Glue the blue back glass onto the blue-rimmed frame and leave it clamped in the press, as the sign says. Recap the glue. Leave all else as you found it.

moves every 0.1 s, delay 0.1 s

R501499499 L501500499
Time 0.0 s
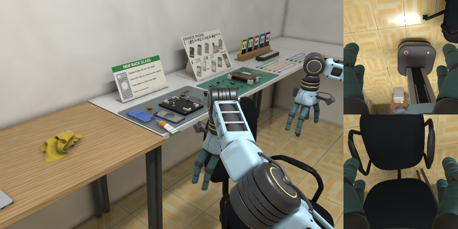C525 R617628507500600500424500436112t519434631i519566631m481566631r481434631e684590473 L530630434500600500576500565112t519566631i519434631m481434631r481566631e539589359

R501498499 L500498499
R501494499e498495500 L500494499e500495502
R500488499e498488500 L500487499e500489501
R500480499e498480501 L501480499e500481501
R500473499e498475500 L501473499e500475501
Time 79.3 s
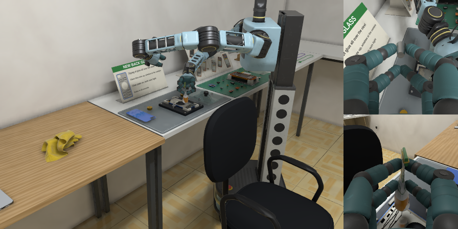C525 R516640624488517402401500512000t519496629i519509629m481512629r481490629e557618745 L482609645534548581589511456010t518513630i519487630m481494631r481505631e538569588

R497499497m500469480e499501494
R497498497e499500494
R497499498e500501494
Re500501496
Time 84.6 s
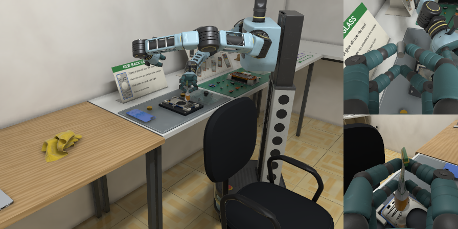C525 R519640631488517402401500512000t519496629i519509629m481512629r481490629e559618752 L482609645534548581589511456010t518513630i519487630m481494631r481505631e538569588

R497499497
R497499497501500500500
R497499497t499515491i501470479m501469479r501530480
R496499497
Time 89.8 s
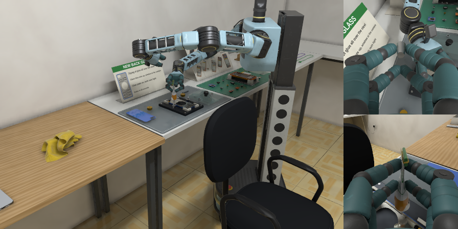C525 R502639633488517402401500512000t519496629i519509629m481512629r481490629e557619745 L482609645534548581589511456010t518513630i519487630m481494631r481505631e538569588

R500499505e499497502
R501499505
R502499504
hold
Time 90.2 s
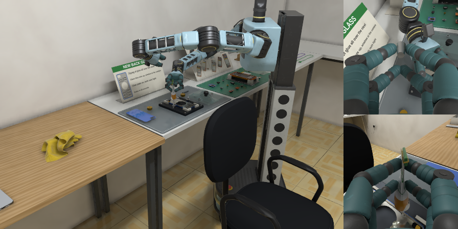C525 R501639634488517402401500512000t519496629i519509629m481512629r481490629e557619746 L482609645534548581589511456010t518513630i519487630m481494631r481505631e538569588

hold
hold
R503500503
R505500505
R506500506
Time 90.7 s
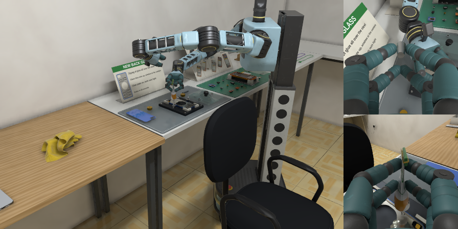C525 R502640635488517402401500512000t519496629i519509629m481512629r481490629e557618746 L482609645534548581589511456010t518513630i519487630m481494631r481505631e538569588

R506499506
R505499506
R505499506
R505499506
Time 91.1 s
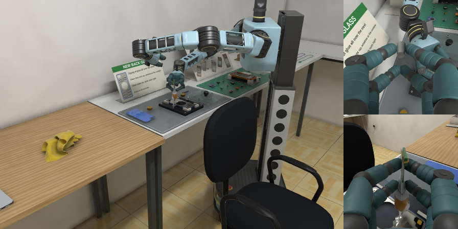C525 R503640636488517402401500512000t519496629i519509629m481512629r481490629e558619748 L482609645534548581589511456010t518513630i519487630m481494631r481505631e538569588

R505499505
R505499505
R505499505
R505499506
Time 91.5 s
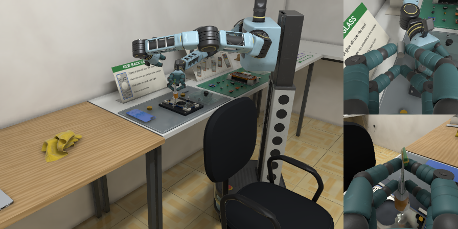C525 R504640638488517402401500512000t519496629i519509629m481512629r481490629e559619751 L482609645534548581589511456010t518513630i519487630m481494631r481505631e538569588

R505499506
R505499506
R505499505
R505499505
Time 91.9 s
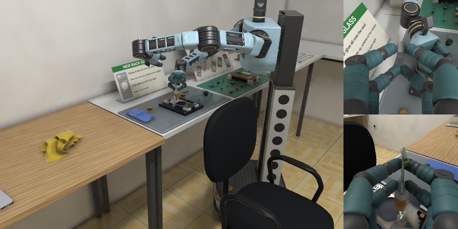C525 R505640640488517402401500512000t519496629i519509629m481512629r481490629e560619752 L482609645534548581589511456010t518513630i519487630m481494631r481505631e538569588

R505499505
R505499505
R505499505
R504499506
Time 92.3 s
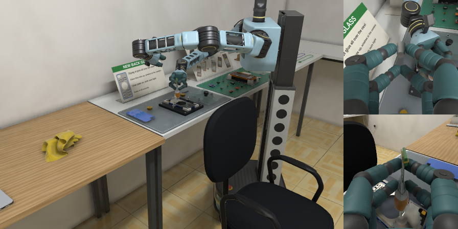C525 R506640641488517402401500512000t519496629i519509629m481512629r481490629e560619754 L482609645534548581589511456010t518513630i519487630m481494631r481505631e538569588

R504499506
R505499506
R505499505t500516490r500531479
R505499505
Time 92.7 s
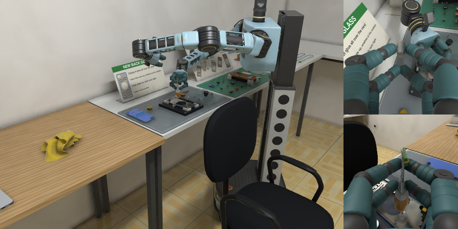C525 R507640642488517402401500512000t519496629i519509629m481512629r481490629e561619755 L482609645534548581589511456010t518513630i519487630m481494631r481505631e538569588

R505499505
R505499505
R505499505
R505499505
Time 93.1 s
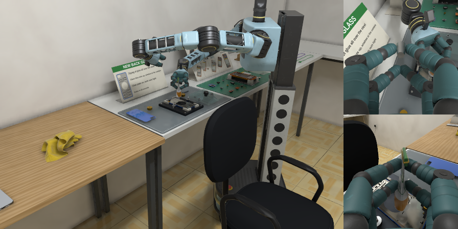C525 R509640643488517402401500512000t519496629i519509629m481512629r481490629e562619757 L482609645534548581589511456010t518513630i519487630m481494631r481505631e538569588

R504499506
R504499505
R504499505
hold
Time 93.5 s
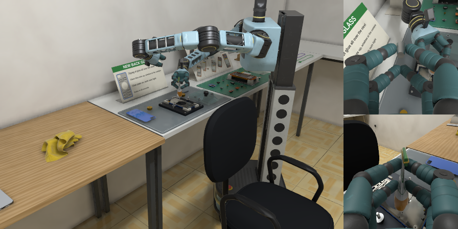C525 R510639645488517402401500512000t519496629i519509629m481512629r481490629e563619759 L482609645534548581589511456010t518513630i519487630m481494631r481505631e538569588

R502500501
R500500499
R498499498
R497499497
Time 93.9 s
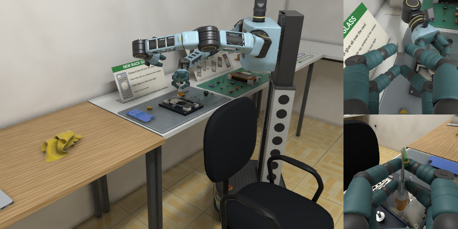C525 R510640645488517402401500512000t519496629i519509629m481512629r481490629e563619759 L482609645534548581589511456010t518513630i519487630m481494631r481505631e538569588

R497499497
R497499497
R497499497
R497499497
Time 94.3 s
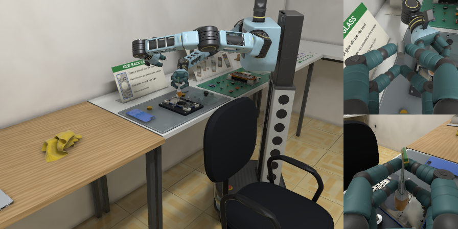C525 R508640644488517402401500512000t519496629i519509629m481512629r481490629e562619758 L482609645534548581589511456010t518513630i519487630m481494631r481505631e538569588

R497499496
R497499496
R496499497
R496499497
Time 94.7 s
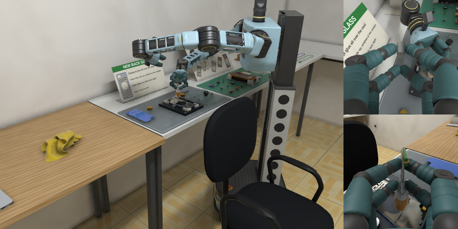C525 R507640643488517402401500512000t519496629i519509629m481512629r481490629e561619756 L482609645534548581589511456010t518513630i519487630m481494631r481505631e538569588

R497499497
R497499496
R497499497
R497499497
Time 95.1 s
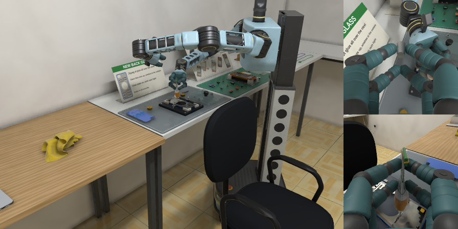C525 R506640641488517402401500512000t519496629i519509629m481512629r481490629e561619754 L482609645534548581589511456010t518513630i519487630m481494631r481505631e538569588

R497499497
R497499497
R497499497
R497499497
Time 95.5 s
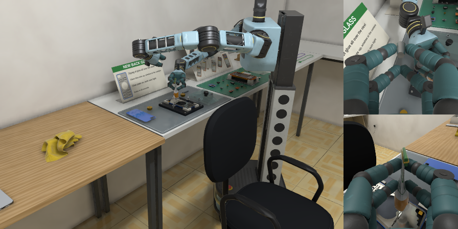C525 R504640640488517402401500512000t519496629i519509629m481512629r481490629e560619752 L482609645534548581589511456010t518513630i519487630m481494631r481505631e538569588

R496499497
R496499497
R497499496
R497499496
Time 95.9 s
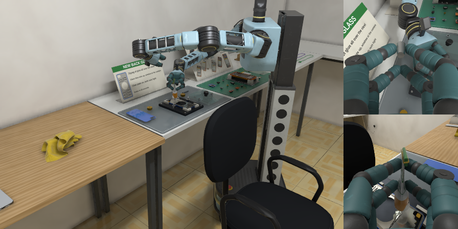C525 R503640639488517402401500512000t519496629i519509629m481512629r481490629e559619751 L482609645534548581589511456010t518513630i519487630m481494631r481505631e538569588

R497499497
R497499497e496496494
R497499497
hold
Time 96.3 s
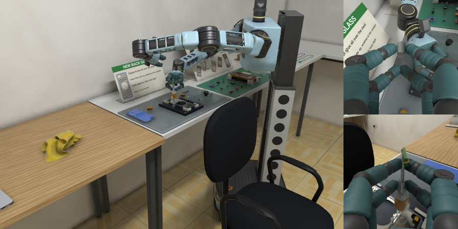C525 R501640638488517402401500512000t519496629i519509629m481512629r481490629e558619748 L482609645534548581589511456010t518513630i519487630m481494631r481505631e538569588

hold
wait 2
R500499500
R499499498
R498499497
